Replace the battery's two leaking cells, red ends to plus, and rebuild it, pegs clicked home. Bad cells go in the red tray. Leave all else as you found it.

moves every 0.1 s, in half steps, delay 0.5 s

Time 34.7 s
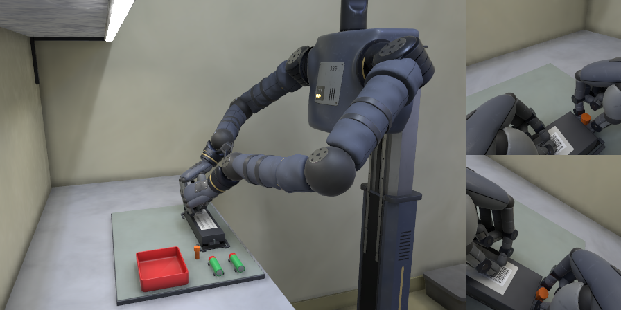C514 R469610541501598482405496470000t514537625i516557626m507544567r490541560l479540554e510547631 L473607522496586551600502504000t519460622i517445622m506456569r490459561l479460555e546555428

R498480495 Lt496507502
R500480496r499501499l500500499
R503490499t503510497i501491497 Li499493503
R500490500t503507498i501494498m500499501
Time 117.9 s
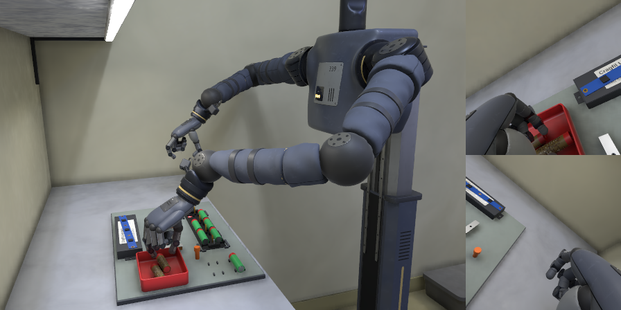C514 R458582582500600500405500470037t515511613i515583614m507544574r490540566l479539560e524515653 L459606458496600507590501543014t515474624i515433626m507457574r490460566l479460559e550546416

L596514502495512496500e536498484
L579518501497510497500
L552522499
L529520499
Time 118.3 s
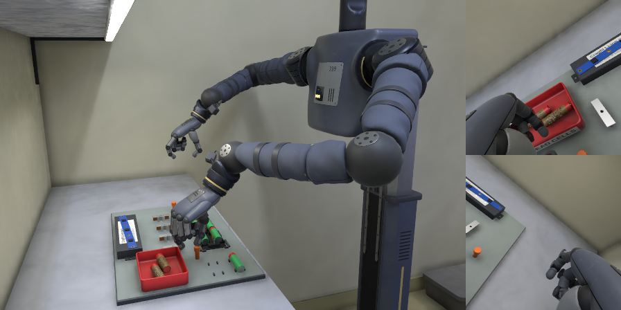C514 R458582581500600500405500470037t515511613i515583614m507544574r490540566l479539560e524515653 L476602459498600504593501538011t515472624i515435625m506457574r490460566l479461559e561545408

L512512498
hold
L499504497
hold
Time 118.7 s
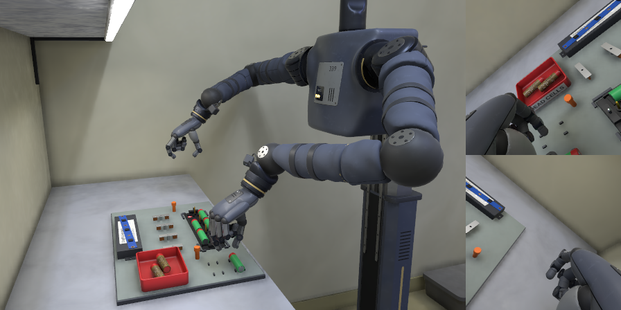C514 R458582582500600500405500470037t515511613i515583614m507544574r490540566l479539560e524515653 L497604460500600500595500531012t515473624i515434625m506457575r490460566l478461560e573543402

L499510497
L501524496498500499500
L501534496
L501534498
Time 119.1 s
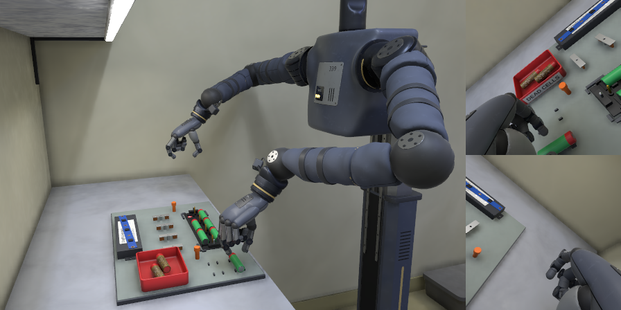C514 R458582582500600500405500470037t515511613i515583614m507544574r490540566l479539560e524515653 L501607460500600501595500530012t515473624i515434625m506457575r490460566l478461560e576543401

L501526498
hold
hold
hold
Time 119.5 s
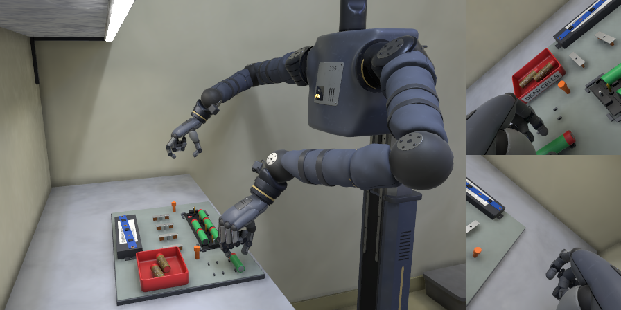C514 R458582582500600500405500470037t515511613i515583614m507544574r490540566l479539560e524515653 L501609460501600500595499530012t515473624i515434625m506457575r490460566l478461560e576544402

Lt500496500i500504500
hold
Lt500496500i500504500
Lt500497500i500505500
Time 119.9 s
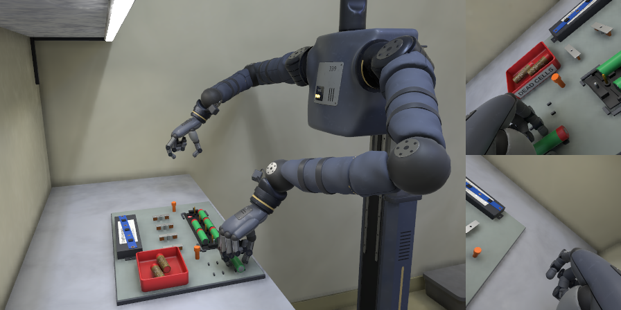C514 R458582582500600500405500470037t515511613i515583614m507544574r490540566l479539560e524515653 L501614460501600500595499530012t515473624i515434625m506457575r490460566l478461560e576547403

Lt500497500
Lt500499500i500503499
Lt500494498i501507497m500500498r500500498l501500498
Lt501489497i502511496m500500497r500500497
Lt501488496i502511496r500500497l501500497
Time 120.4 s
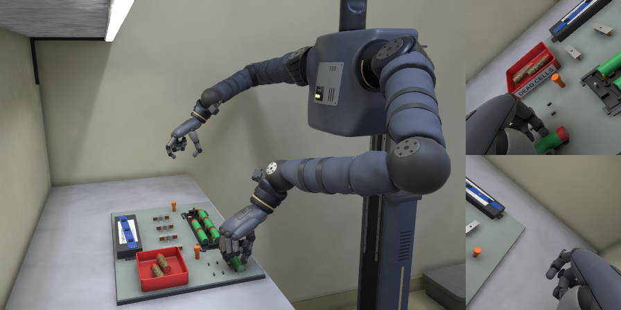C514 R458582582500600500405500470037t515511613i515583614m507544574r490540566l479539560e524515653 L501614460501600500595499530007t515469624i515437625m506457574r490460566l478461560e576547403

Lt501488496i502511496m500500497r500500497l501500497
Lm500500497r500500497
Lm500500497r500500497l500500498
Lm500500497r500500497l500500498
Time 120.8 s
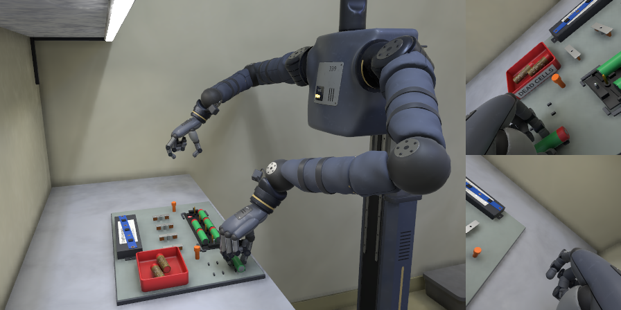C514 R458582582500600500405500470037t515511613i515583614m507544574r490540566l479539560e524515653 L501614460501600500595500530006t515469624i515439625m506457574r490460566l479461559e576547403

hold
L501500498m500500497r500499497l500499498
L501498498
L500496496m500500497l500499498
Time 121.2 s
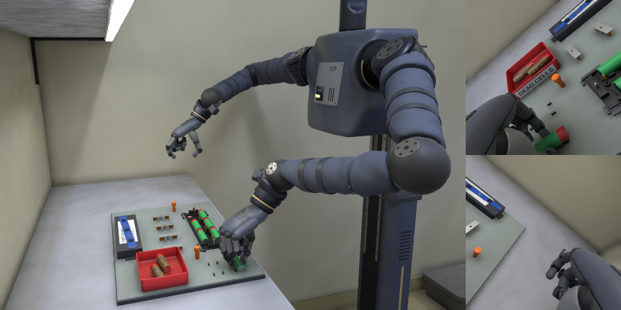C514 R458582582500600500405500470037t515511613i515583614m507544574r490540566l479539560e524515653 L501614460501600500595499530004t515468624i516440625m506456570r490460562l479461556e576547403

L500494496m500500497r499499498
L501490498
L499478504
L496464509m500499499r500498499l500499499e467496508
L486462529499500502500e446506522
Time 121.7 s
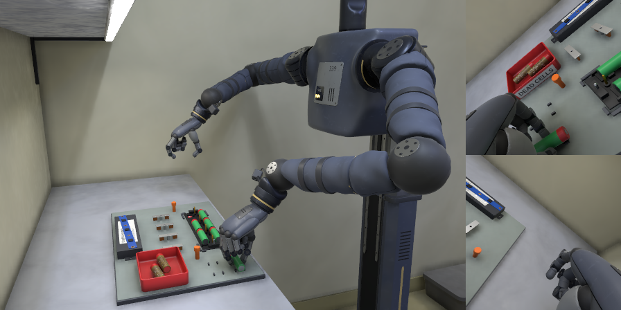C514 R458582582500600500405500470037t515511613i515583614m507544574r490540566l479539560e524515653 L501613460501600500595499530005t515468624i516440625m506456566r490460558l479460553e576546403

L473470558497500503500e422526544
L462482579497500503500e404540567
L455494590497500503500e398542582
L456500594497500503500e400540594
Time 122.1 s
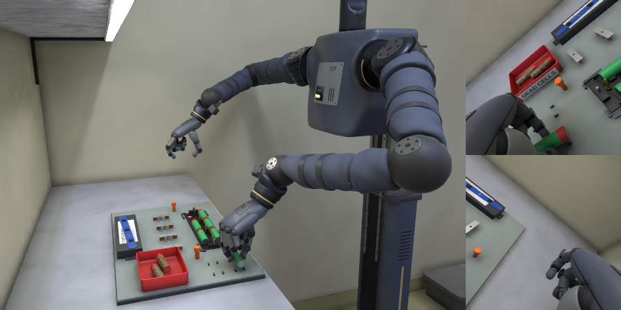C514 R458582581500600500405500470037t515511613i515583614m507544574r490540566l479539560e524515653 L500610460501600500595500530005t515468624i516440625m506456563r490459556l479460551e576545403

L455502596496500505500e405534602
L455502596496502505500e411528609
L456502594497502503500e419520612
L456502594497500503500e425514617
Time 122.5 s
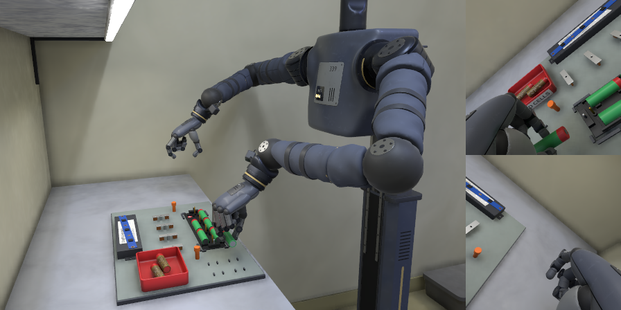C514 R459582581500600500405500470037t515511613i515583614m507544574r490540566l479539560e524515653 L495603472499600498595502530005t515468624i516440625m506455563r490457556l478459551e564548408

L456502594496500505500e435508620
L458504593496500505500e445502622
L459504591496500505500e452496621
L466508575
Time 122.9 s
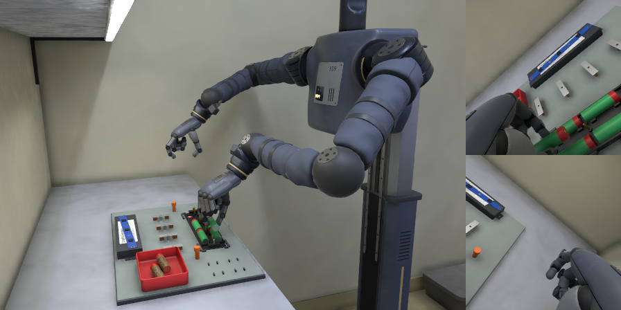C514 R458582582500600500405500470037t515511613i515583614m507544574r490540566l479539560e524515653 L485603493496600495595505530005t515468624i516440625m506455563r490457556l478459551e547555426

L478514549499502502500
L488514525
hold
L501504496
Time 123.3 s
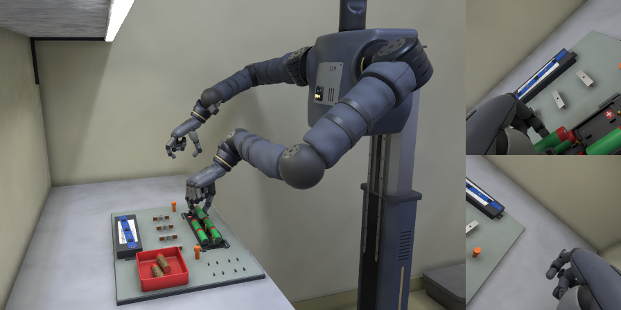C514 R458582582500600500405500470037t515511613i515583614m507544574r490540566l479539560e524515653 L474603514494599492595508530005t515468624i516440625m506455563r490457556l478459551e535557448

hold
hold
hold
L501510498500498500500
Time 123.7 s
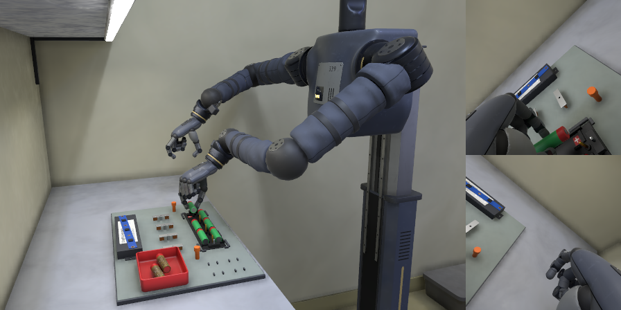C514 R458582582500600500405500470037t515511613i515583614m507544574r490540566l479539560e524515653 L469605527493599490595510529005t515468624i516440625m506455563r490457556l478459551e530557461

L501518498499496502500
L503522499
L503522499
L501522498500500500500
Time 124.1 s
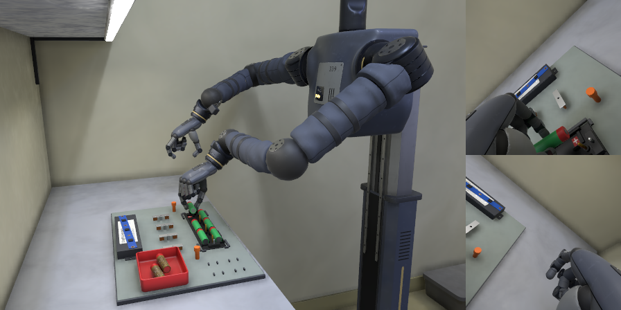C514 R458582581500600500405500470037t515511613i515583614m507544574r490540566l479539560e524515653 L469605527492599490595510529005t515468624i516440625m506455563r490457556l478459551e531557461

L501520498
L501514498t502488497i501511497l500499500
L500506500504500501500
L501504498508500501500
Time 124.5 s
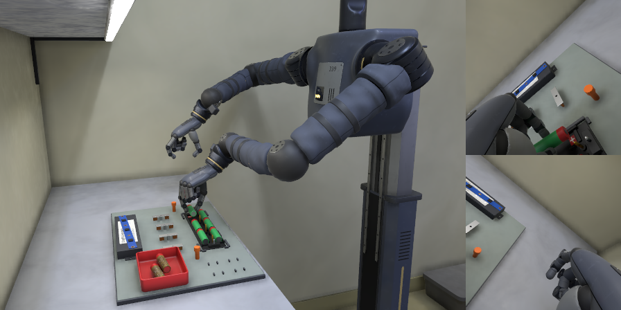C514 R458582582500600500405500470037t515511613i515583614m507544574r490540566l479539560e524515653 L469609527492599490595511530005t515468624i516440625m506455563r490457556l478459551e531558462

L501504496508500501500
hold
L501504498502500501500
hold
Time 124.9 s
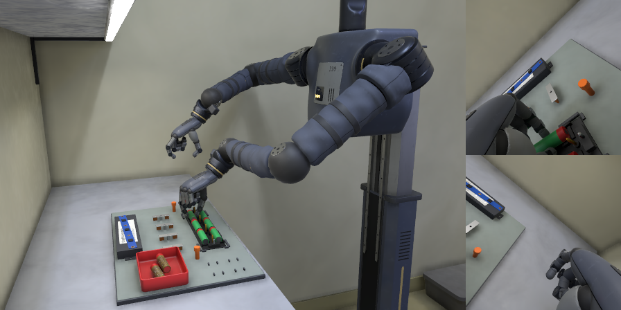C514 R458582582500600500405500470037t515511613i515583614m507544574r490540566l479539560e524515653 L468612527492599489595511530005t515468624i516440625m506455563r490457556l478459551e532559463

hold
Lt502491497i502509497
Lt501497499i501503499
Lt500501500i500499500
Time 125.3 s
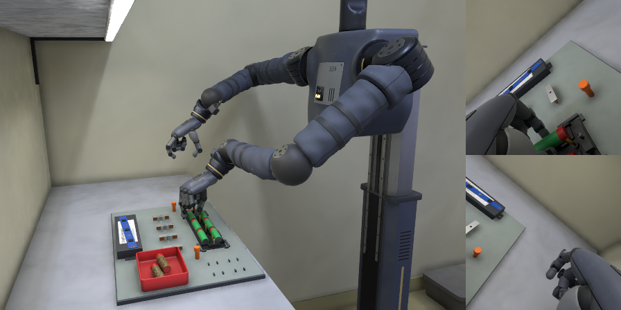C514 R458582581500600500405500470037t515511613i515583614m507544574r490540566l479539560e524515653 L468612527491599494595510531005t515467624i515439625m506455563r490457556l478458551e533560462

Lt500502500i499498500
L503500499
L501482498e486486520
R500504494 L502460494
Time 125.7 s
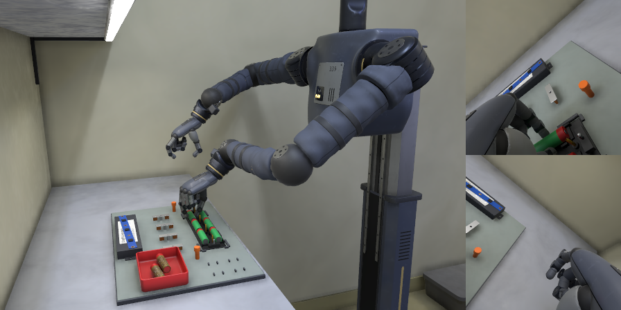C514 R458582581500600500405500470037t515511613i515583614m507544574r490540566l479539560e524515653 L468613527491599494595511531005t515467624i516439625m506455563r490457556l478458551e533560462

R496510477498500499500 L505444487i500499500m500500502r500501502l500501501
R493520458496500499500 L510440476t500501500m500503504r500503503l501503503
R486528438494500498500 L517448453501500498500m500500505r500502506l500501504
R482536422494500498500 L525460432501500496500m500500504r500501504l501502504e501484455
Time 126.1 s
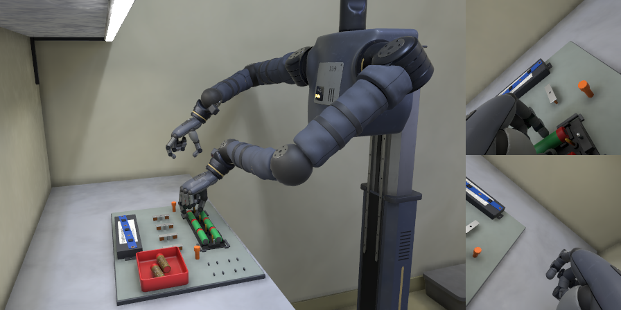C514 R458582582500600500405500470037t515511613i515583614m507544574r490540566l479539560e524515653 L469612528491599494595510531008t515469624i515437625m506455563r490457556l478458551e533560462

R480540415494500498500 L532472416m500498505l501501506e510486442
R479540412493500497500 L535482406501500496500m500500506r500500502e520490435
R481540413492500499500 L538486405r500500502e527490433
R481540413492500499500 L537486407501500496500m500501503r500500502e532488435
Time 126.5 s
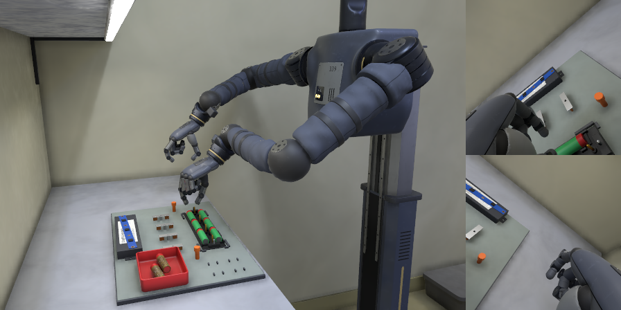C514 R457585576501600498405500470037t515511613i515583614m507544574r490540566l479539560e520518651 L470600524491599494595511531008t515470624i515436625m506457565r490459558l478460553e531557458

R480540415492500499500 L537486407501500496500m500500502r500500502e536484437
R480542415492500499500 L536486405501500496500r500500502e540482438
R483542420492500499500 L536488405501500496500r500500502e542478439
R483540429493500497500 L538488405501500496500
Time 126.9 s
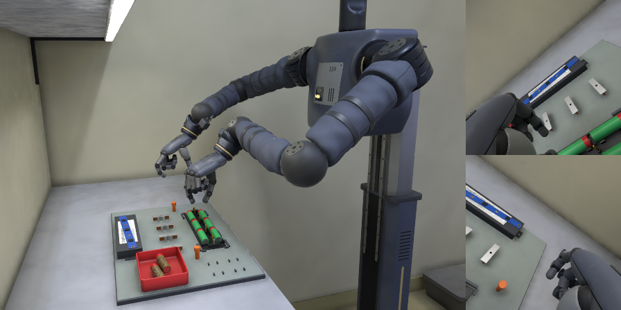C514 R452593557503600492405501470037t515511613i515583614m507544574r490540566l479539560e509529640 L477593506493600496595508531009t515470624i515435625m506456572r490459562l479461559e536554440

R488536450 L537486407503500497500
R494528472 L537486407503500497500
R499516487 L538486405501502496500
L535486406501502496500e556456456
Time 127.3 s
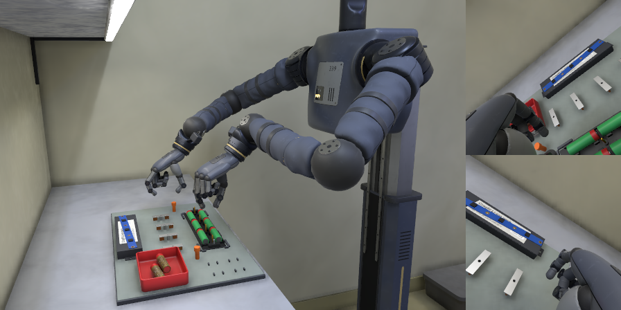C514 R448602539505599486405500470037t515511613i515583614m507544574r490540566l479539560e501540626 L485590486495600497595506531009t515470624i515435625m506456574r490460565l479461559e548550421

L534488410501500496500e553456465
L532490416501500496500e552462473
L526494435e536474484
L518496455e516484493
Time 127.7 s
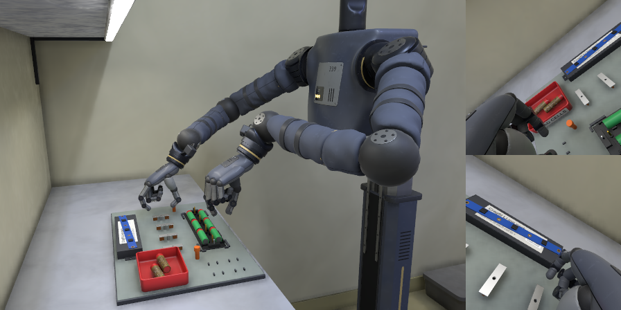C514 R445609529506599484405501470037t515511613i515583614m507544574r490540566l479539560e498546616 L493586466497600499595503531009t515470624i515435625m506456574r490460566l479461559e564543406

L509498478
L501502492
hold
hold
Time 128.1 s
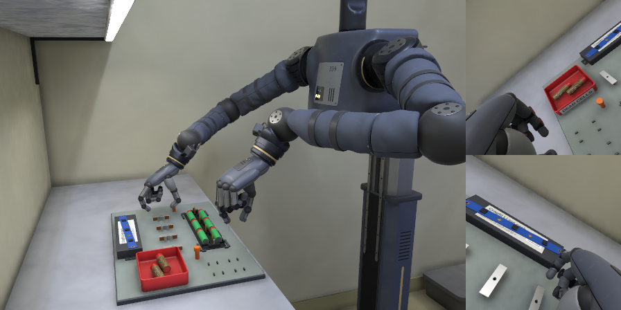C514 R445609529506599484405500470037t515511613i515583614m507544574r490540566l479539560e498546615 L501583447499600499595501530009t515470624i515435625m506456574r490460566l479461559e583532395

hold
Lt500505501i500494501m500500504
Lt500517503i501481503m499497521
Lt500531501i504469501m498475542
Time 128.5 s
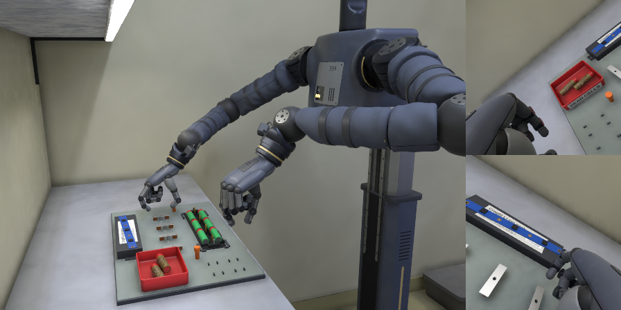C514 R445609529505599484405500470037t515511613i515583614m507544574r490540566l479539560e498546615 L502582443500600500595501530009t515470624i515435625m506456574r490460566l479461559e588528394

Lt500535498i506468497m498448544
Lt500526497i506477496m501450529
Li505488497m502464507
Li503496499m502481500
hold
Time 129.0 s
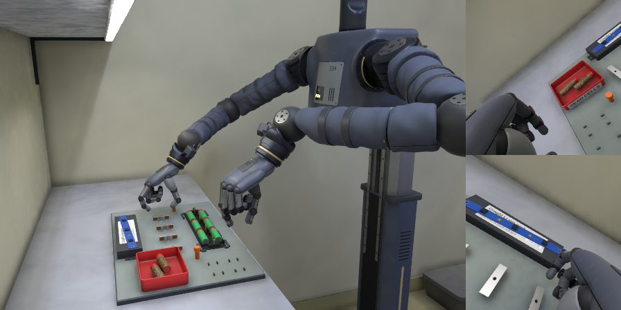C514 R446609529505599484405500470037t515511613i515583614m507544574r490540566l479539560e498546615 L502582443500600499595501530018t515476625i515428627m506457581r490460566l479461559e588529394

hold
hold
hold
hold
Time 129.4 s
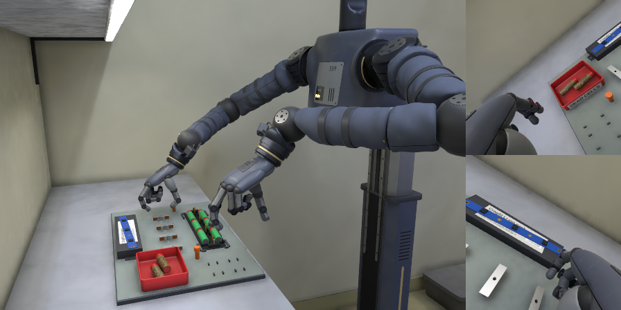C514 R445609529505599484405500470037t515511613i515583614m507544574r490540566l479539560e498546615 L502582443500600499595501530096t515511623i522394624m506404626r490460566l479461559e588529394

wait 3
R501516498
R501530498
R501534498
R501526498499500502500e506500511
R501516498
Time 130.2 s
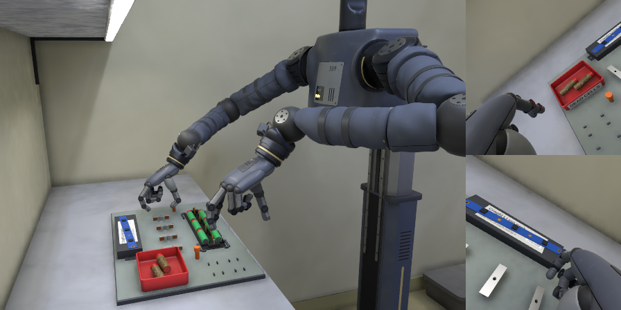C514 R445609529505599484405500470037t515511613i515583614m507544574r490540566l479539560e498546615 L502582443500600499595501530096t515512623i523396625m506394625r490460566l479461559e588529394

hold
hold
Rt501504495i501496494
Rt501505494i501495494
